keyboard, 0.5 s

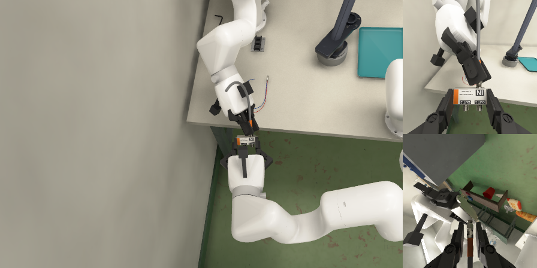R -65 1050 425, 36 48 -80, 50 62 60, 21. L -77 1074 370, 2 27 96, 100 0 -2, 54. Camera 1247, -18 92 36, 98 19 0

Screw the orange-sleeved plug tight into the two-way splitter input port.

R> r1 s1 q30 j31 L> x9
